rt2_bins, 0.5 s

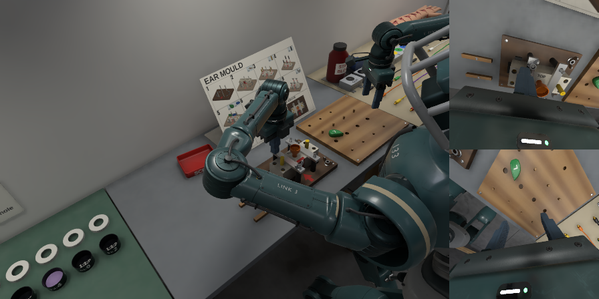R 352 -228 144, 0 0 -100, 83 -56 0, 66. L 431 124 90, 0 -2 -100, 0 -100 2, 0. Base. Camera -76 621 751, 63 -39 -67, -60 -79 -10

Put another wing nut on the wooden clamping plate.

0 128 128 128 128 128 128 101 140 118 135 129 129 156 223 128 128 128
